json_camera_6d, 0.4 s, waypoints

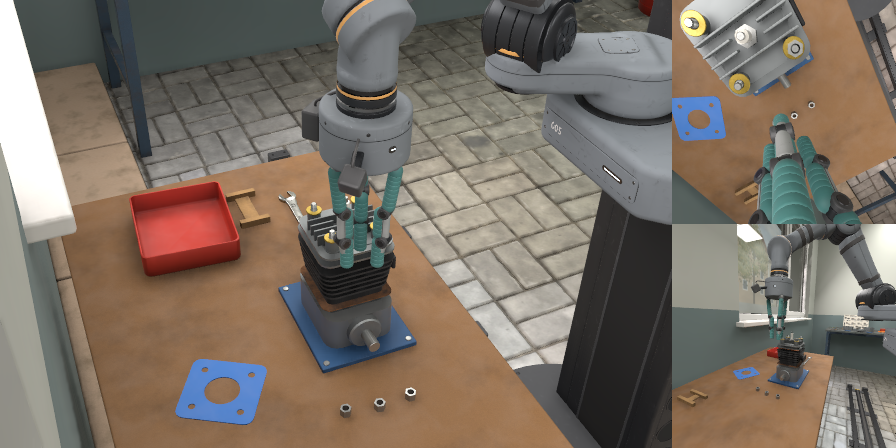R 31 32 1022, -1 80 60, 84 -32 44, 26. Base. Camera 852, 0 -80 -61
{"arm": {"position": [0.031, 0.032, 1.022], "rotation": [-0.540, -0.507, 0.672, 0.842, -0.319, 0.435], "gripper": 0.026}, "base": [0.000, 0.000, 0.000]}

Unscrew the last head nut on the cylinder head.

{"arm": {"position": [0.050, -0.033, 1.073], "rotation": [0.082, -0.606, 0.791, 0.997, 0.049, -0.066], "gripper": 0.026}, "base": [0.000, 0.000, 0.000]}
